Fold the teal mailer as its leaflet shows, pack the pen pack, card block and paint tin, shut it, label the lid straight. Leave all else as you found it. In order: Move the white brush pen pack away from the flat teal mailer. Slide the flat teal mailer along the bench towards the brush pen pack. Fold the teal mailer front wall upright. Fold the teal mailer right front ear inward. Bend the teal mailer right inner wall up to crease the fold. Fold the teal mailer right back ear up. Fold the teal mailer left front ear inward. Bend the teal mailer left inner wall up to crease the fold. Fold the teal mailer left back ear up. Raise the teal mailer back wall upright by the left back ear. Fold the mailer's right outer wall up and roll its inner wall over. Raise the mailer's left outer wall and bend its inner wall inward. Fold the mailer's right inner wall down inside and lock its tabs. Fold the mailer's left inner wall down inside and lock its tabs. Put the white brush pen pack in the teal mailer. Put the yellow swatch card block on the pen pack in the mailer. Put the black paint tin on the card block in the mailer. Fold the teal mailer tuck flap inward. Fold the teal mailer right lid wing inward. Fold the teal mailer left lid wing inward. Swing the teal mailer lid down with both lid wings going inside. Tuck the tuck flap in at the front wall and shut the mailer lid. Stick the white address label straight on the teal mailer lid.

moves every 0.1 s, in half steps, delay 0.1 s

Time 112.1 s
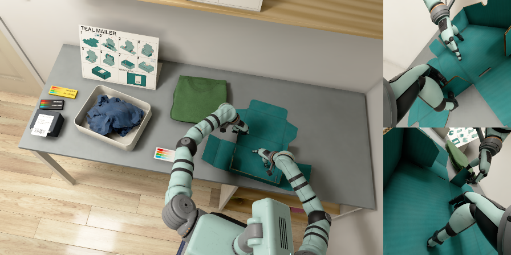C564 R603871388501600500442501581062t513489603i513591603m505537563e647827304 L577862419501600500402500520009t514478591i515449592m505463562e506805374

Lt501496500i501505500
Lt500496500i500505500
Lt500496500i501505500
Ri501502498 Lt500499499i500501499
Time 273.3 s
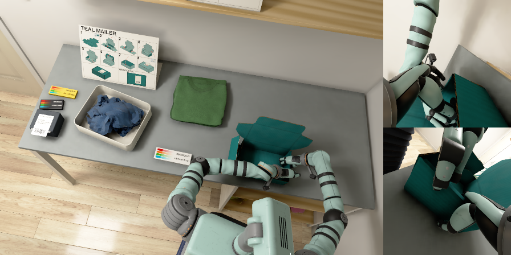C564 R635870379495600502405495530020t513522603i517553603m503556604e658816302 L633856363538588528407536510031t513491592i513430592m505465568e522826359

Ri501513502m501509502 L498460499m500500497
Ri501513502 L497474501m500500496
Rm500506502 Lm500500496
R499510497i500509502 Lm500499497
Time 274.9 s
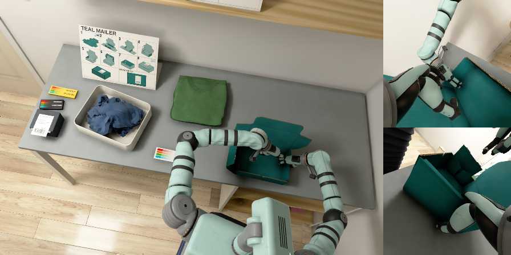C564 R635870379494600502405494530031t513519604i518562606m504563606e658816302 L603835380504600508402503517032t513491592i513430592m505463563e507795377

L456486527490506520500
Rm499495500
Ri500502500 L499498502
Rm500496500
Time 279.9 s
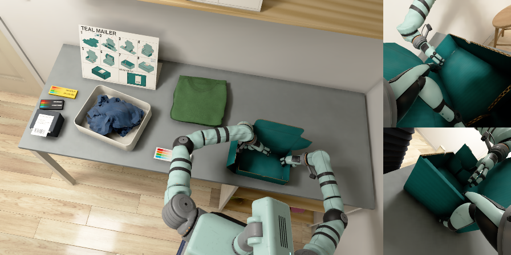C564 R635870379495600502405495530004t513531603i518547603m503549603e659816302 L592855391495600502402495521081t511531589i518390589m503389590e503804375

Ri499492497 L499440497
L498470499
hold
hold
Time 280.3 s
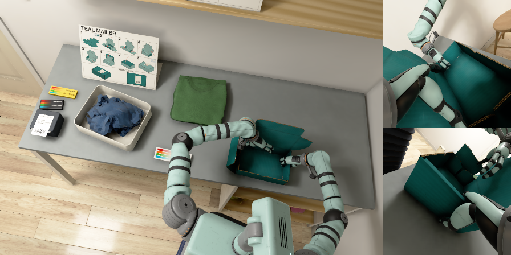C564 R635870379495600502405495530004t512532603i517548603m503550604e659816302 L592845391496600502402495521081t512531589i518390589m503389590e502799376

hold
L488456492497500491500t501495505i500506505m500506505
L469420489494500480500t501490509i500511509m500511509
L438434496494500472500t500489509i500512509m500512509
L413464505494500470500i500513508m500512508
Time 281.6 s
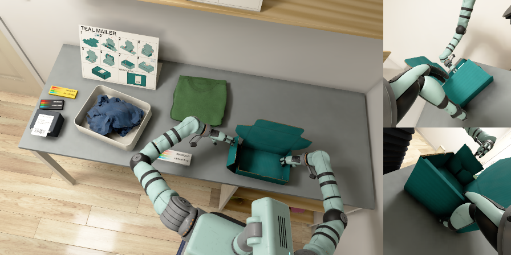C564 R635870379495600502405495530004t512531603i517547603m503549604e659816302 L553842394551586490416552519073t512509603i518423605m503424605e459816357

L536522492497500491500t500494500
L543504492t500495500
L544496491t500495500
L543494492501500498500i500503500m500501500e525500514
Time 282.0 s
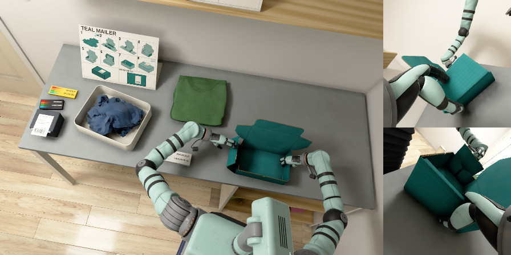C564 R635870379495600502405495530004t512531603i517547603m503549604e659816302 L559848393558581488421559517061t513499604i518426605m503426605e464824355

L543496492t500493501i500505500m500503500
L545498493t500498500i500499500m501500500
L545502493m500499500
L540506493i500497500m500498500
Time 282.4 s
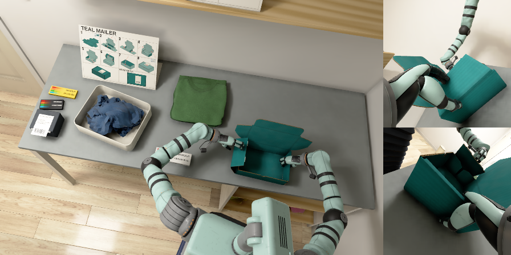C564 R635870379496600502405495530004t512531603i517547603m503549604e658816302 L569848392559580488422560517052t513493605i518429605m503428605e470825358

L537510495t500501500m500498500
L531512496501500503500m500498500
L527514499502500508500
L525514498504498512500
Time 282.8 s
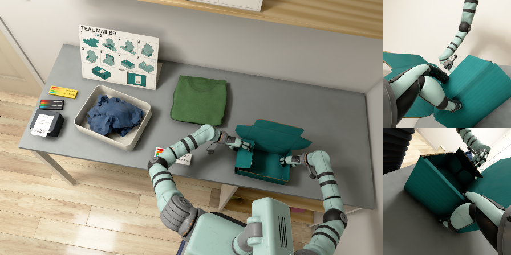C564 R635870379496600502405495530004t512531603i517547603m503549604e658816302 L577850391558581488421559517056t513495605i518426605m504426605e476826359

L521512497506498520500
L514508497506500530500
L511504498508500536500m500501500
L509504497507500533500
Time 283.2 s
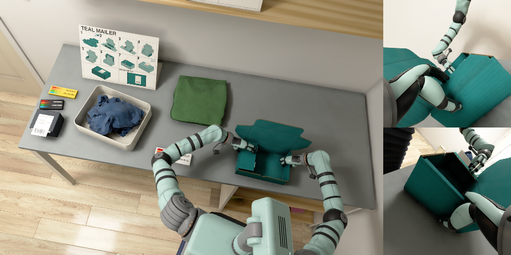C564 R635870379496600502405495530004t512531603i517547603m503549604e658816302 L581854391544589491413545519058t513496605i518426605m504425605e480821364

L506502499506500520500
Lm500501500
Lt500498500
hold
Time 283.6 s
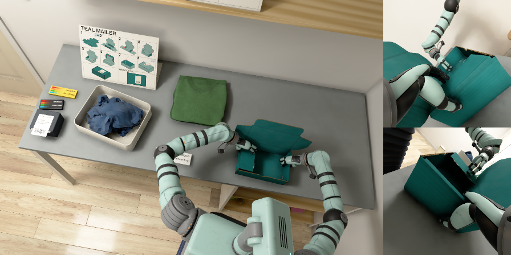C564 R635870379496600502405495530004t512531603i517547603m503549604e658816302 L582855391529595495407530520058t513496605i518426605m504426605e483815368

L499498497499500502500t500500499i500503500m500503500
L501500498501500510500t500501500i500508500m500509500
L500504500505500518500i500512500m500512500
L498510499506500523500i500512500m500512500
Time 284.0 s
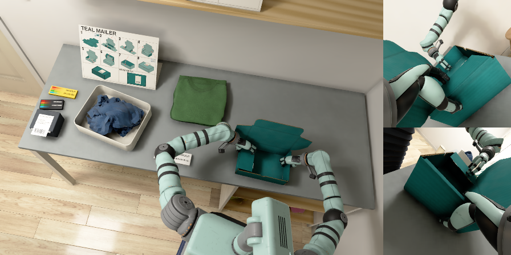C564 R635870379496600502405495530004t512531603i517547603m503549604e659816302 L582855391525597495405525520054t513497604i518431605m504430605e484813369

L497516498505500525500i500512500m500499500
L496518499505500522500i500512500
L492518502504500519500t500493500i499503499m500502499
L489520502503500514500t500492500i499504498m500506499
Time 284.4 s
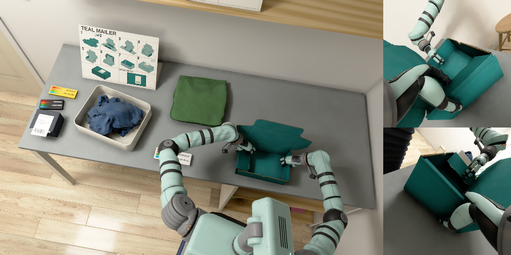C564 R635870379496600502405495530004t512531603i517547603m503549604e658816302 L581858391508600499403508521049t513497605i518439607m503432605e487809372

L486518503502500508500
L486512503e499496502
L487510501t500496500i500508499m500505500
L490506501t500496500m500505500
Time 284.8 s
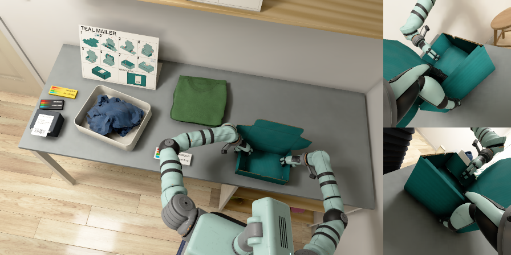C564 R635870379496600502405495530004t512531603i517547603m503549604e659816302 L578862392503600500402503521039t513490605i518439605m503438605e488808373

L492506502
Li500507499
hold
hold
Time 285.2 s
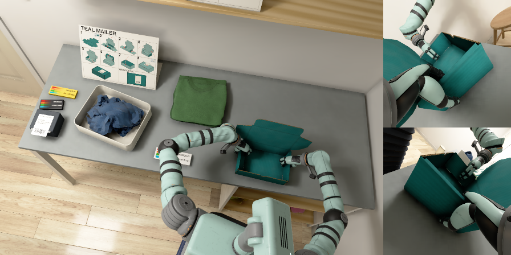C564 R635870379496600502405495530004t512531603i517547603m503549604e658816302 L578863392503600500402503521034t513486605i518440605m503439605e487808372

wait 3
Lt500499500
Lt500498500i500508499m500504500
Lt500497499m500504499
Lt500496499i499509498m500505499
Lt500496500i499509498
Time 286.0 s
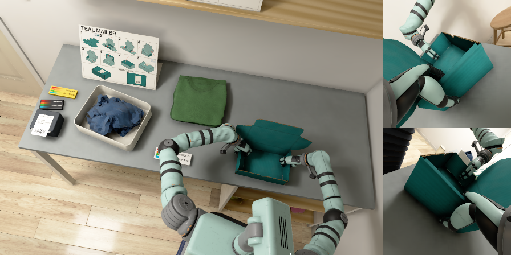C564 R635870379496600502405495530004t512531603i517547603m503549604e658816302 L578863392503600500402503521032t513485604i518441606m503440605e487808372

Lt500496500i499510498
Lt500496500i500510498m500505499
Lt500496499i500511497
Lt500496499i500511497m500505498
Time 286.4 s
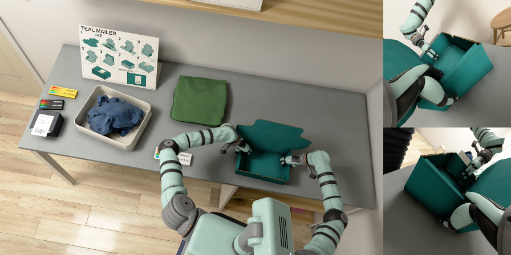C564 R635870379496600502405495530004t512532603i517548603m503550604e658816302 L578863392503600500402503521026t513480604i517442605m503441605e487808372

Lt500496499i500511497m500505498
Lt500496499i499512497
Lt501490497i499518495m500511498
L496504499t501489497i499519495m500512498
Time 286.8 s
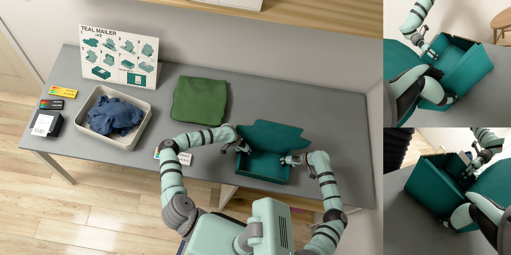C564 R635870379496600502405495530004t512532603i517548603m503550604e658816302 L578863392503600500402503521021t513476603i518443605m503442605e487808372

L496508499t501489497
L494510501t501488497i500516495
L494514501t501487496i500515494
L496516499t501487495i499515494m501507497
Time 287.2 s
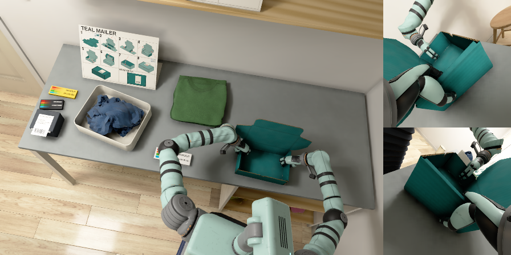C564 R635870379496600502405495530004t512532603i517548603m503550604e658816302 L577864392503600500402503521013t513474602i518449605m503448605e487809372

L496516499t502483494i498518494m501510497
Lt502483494
Lt502483494i500516494
Lt503480492i502517493m500508498
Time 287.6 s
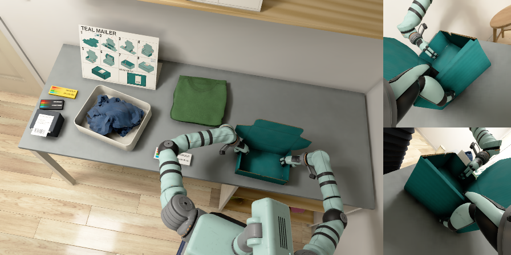C564 R635870379496600502405495530004t512532603i517548603m503550604e658816303 L577865392503600500402503521004t513471602i514455604m504454603e487809372

hold
hold
Lt502483494
R501506498500498500500t502514495i500494498m501497499 L498512499t502486496i501513495m501505498
R501502498499490494500t501505499i500498500m500499500 L498518499t501489497i501511496m501504499
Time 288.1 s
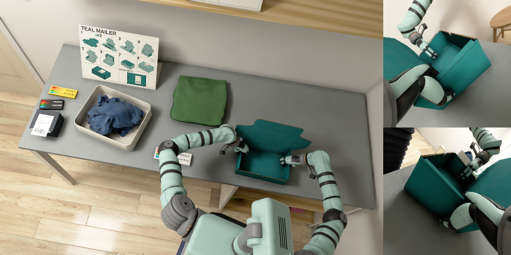C564 R635870379496600502405495530004t512532603i517548603m503550604e658816303 L577865392503600500402503521004t513472602i516456605m503455604e487809372

R501498498497482491500t500499500i500501500m500501500 L498524499t501491498i500509496m501503499
R501498498497486493500i500501500 L498526499t501492498i499510496m500504499
Rt500498500i500501500m500502500 L498522499t501493498i499508496
Rt500497500i500502500m500503500 L497520498t501493498i499507497m500502499
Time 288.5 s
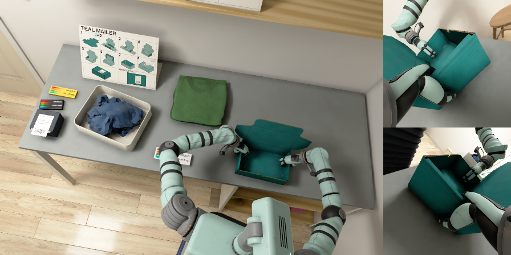C564 R635870379500600500402500521008t513530603i517550604m503551604e657814305 L577868392503600500402503521005t513473603i518457605m504456604e488811371

R501494498t500492500i500506500m500506500 L497518498t501494499i499506498
R498464499t500487501i500515501m500512501 L497518498t501493498
R498432499t500482501i500523500m500515501e523466498 L496518499t501491498
R498418499i500515501m500512501 L494518498t501492498i499506497m500502499
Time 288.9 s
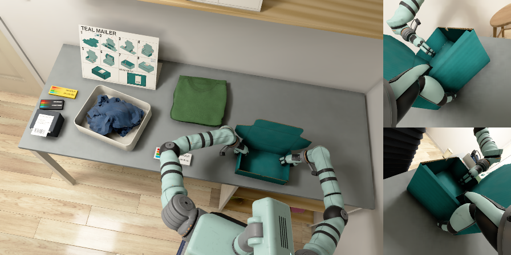C564 R635865379501600500402501521027t513521604i517561605m503560605e658813305 L578870392503600500402503521005t513475603i518458604m504456604e488812371

R494420498500500500500i500505500
R470436495508504505500
R443456489517506511500 Lt501490497i500507497m500502499
R423474483522508514500t500499500 L496514499t502489497i500508497m500503499
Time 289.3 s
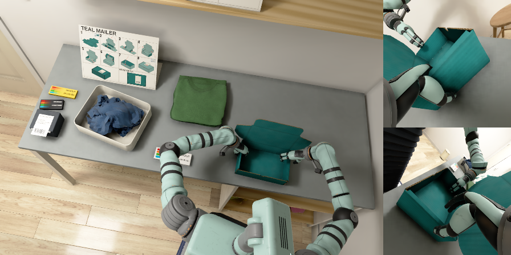C564 R631849378498600505403497523047t513510604i517570605m503569605e664806302 L578870392503600500402503521005t512475603i517458604m504456604e488812371

R410484480524510518500 L496512499t502487497i500510497m500505499
R407490478526510519500 L494510498
R404492478527510520500 Lm500504499
R404492478527510520500 Lt501490498i498507497m500503499
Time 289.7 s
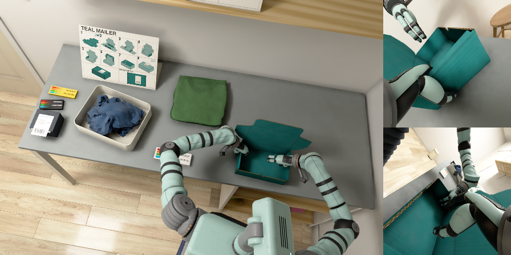C564 R611846374488596524406481528048t513509604i517570605m503569605e667813293 L578870392503600500402503520004t513474604i519458605m503457605e488812371

R412490478527510517500 Lt500493498i498505498m500502499
R444492487517506511500 L494512498t500496499i499504498m500501499
Lt501498499i499503499
R497500501 Lt501499500i500502499m501501500
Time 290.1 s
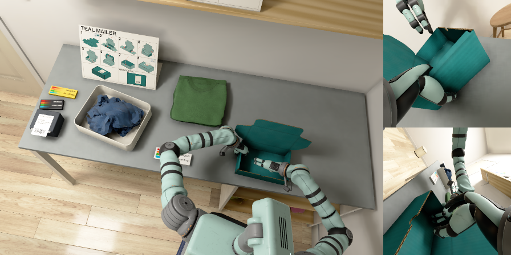C564 R596844371480590539410467530048t513509604i517570605m503569605e664823288 L578870392503600500402503521005t512475604i518458605m503456605e488812371

hold
Lt501495499i500503499
Lt501494499
Rt500499500i500501500
Rt500495501i499506501m500491496 Lm500501499
Rt500489501i497512501m501475483
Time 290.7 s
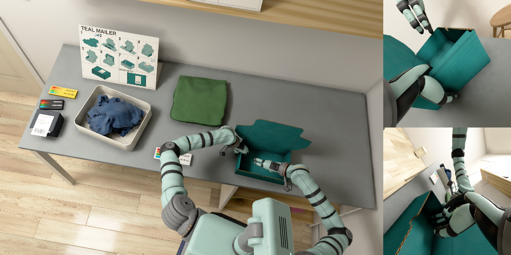C564 R596845371480590539410467530048t513509604i517570605m503569605e664823288 L578870392503600500402503521006t513476604i518458605m504457605e488812371

Rt500484499i496515499m501470468
Rt501486498i497512498m501478466
Rt500491498i498507498
hold
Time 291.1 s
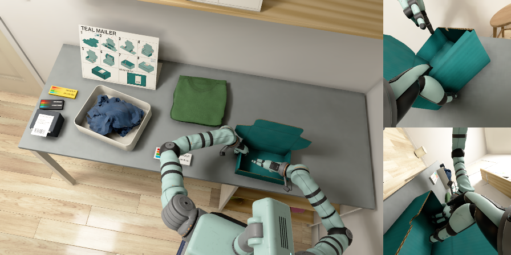C564 R596845371480590539410467530056t513494604i514586605m504539575e664823288 L578870392503600500402503521006t513476604i518458605m504456604e488812371

Rm501499495
Rm501500496
hold
R474500507t500505501i500495501 Lt501495499
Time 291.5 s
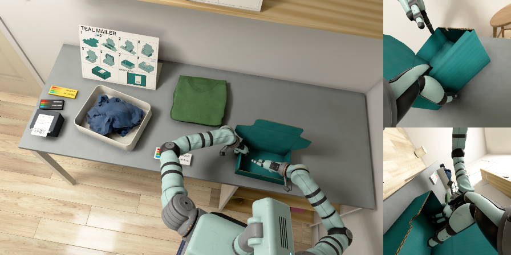C564 R596845371480590539410467530059t512489603i513587604m505536564e664823288 L578870392503600500402503521006t513475604i518458605m504456604e488812371

R435504520500502500500t501509500i500489495 Lt501496499
R412510526t500512495i500488491
R413520524t500513489i500491488 Li499502499
R424526517t500511491i500496495
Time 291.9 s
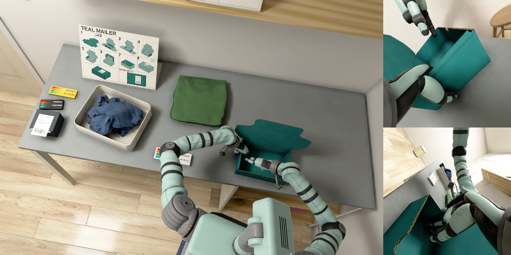C564 R585846374480590539411467530044t513499603i513575602m506536563e657825294 L578870392503600500402503520006t513476604i518458605m504457604e488812371

R442532512t500510498i500493500m500500498
R461534508t500501497i500498496m499500500
R484532502t500501499i500498499 Lt501494499i500504499
R497530501t500508497i501493498m500500498
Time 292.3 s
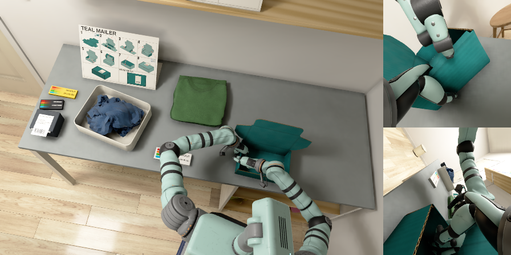C564 R572854377480590539411467530029t513510596i513568596m505536562e648830299 L578870392503600500402503521006t513475604i517458605m504456604e488812371

R500526500t500499497i500501498m500501500
R498520499t500501500i500499498 Lt501495499
R498522499t501506498i501494495m500500499
R498524499t500497499i500503499m500499504 Lt501497499i499503499m500501500
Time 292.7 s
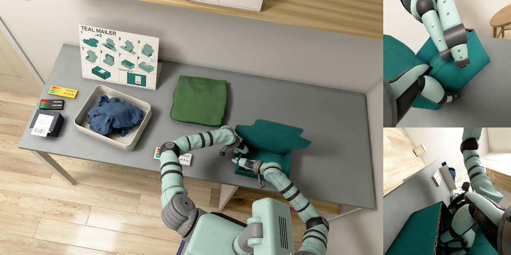C564 R572858378480590540411466530027t513512593i513567593m505537559e646832298 L578870392503600500402503521006t513475604i518458605m504456604e488812371

hold
Ri499507501m500498508 Li500502499
Lt501497499
R499518497m501498508 Li500502499
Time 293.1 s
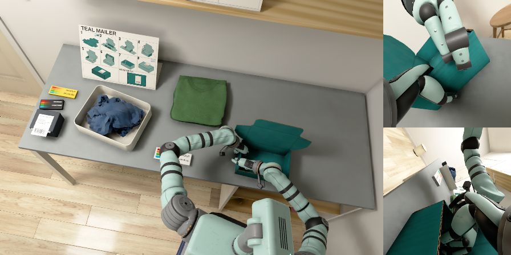C564 R571859378480590539411467530031t513510592i513569592m505538557e646832299 L578870392503600500402503521006t513476604i518458605m504456605e489812371

Rm501498508 Lt501496499
R499504497m501498509 Lt500498500i500501500
R499480497 L496508499t500500501i500500501m500499500
R513462499497502501500m500500507 L494506498t500501500i500499500
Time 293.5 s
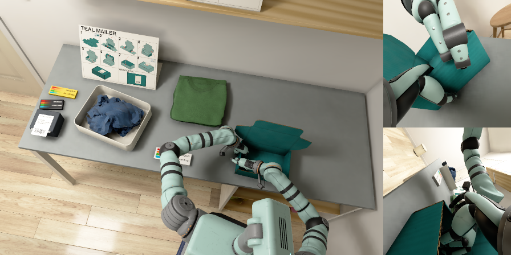C564 R572859377480590539411467530031t513509592i513570591m506536561e647832299 L578870392503600500402503521006t513476604i518458605m504456605e489812371

R540452497491502499500m499501501 L494504498t500502500i500497500m500498500
R565456492484502495500m499501497 Li500497500m500497500
R581466489480504494500 L497502498t500503500i500497500m500497500
R589472488479504496500m500500497 Lt500508500i500485500m500488500
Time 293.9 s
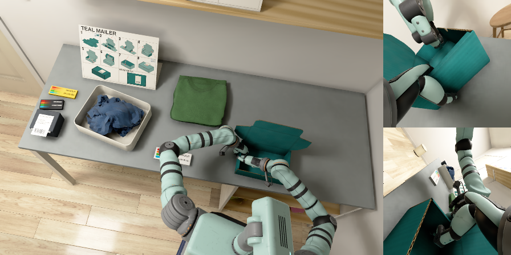C564 R580850377482593533410471534031t513509592i513570591m505536566e654825299 L577870392503600500402503521010t513478604i518456605m504454605e488812371

R592474491477502495500 Lt500511500i501476500m500485500
R593476489477504492500e537456491 Lt500508500i500476499m500485500
R593476489478504493500 Lt500502500i499480498m500489500
R591476488479508496500 Lt500498500i499488498
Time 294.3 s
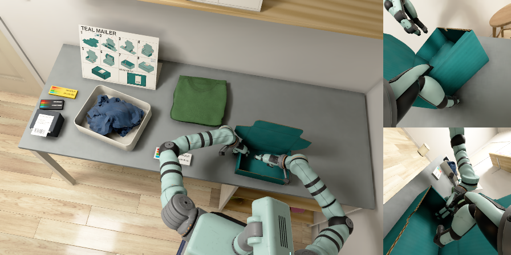C564 R600845374488598518411481541031t513509592i513570591m505536563e664815296 L577870392503600500402503521035t513487604i518438604m504440604e488812371

R591478485480516494500 Li499499501m499495501
R584482481484522492500 Li500507502
R571486479488528492500 Li500509502m499497502
R561490480492532495500
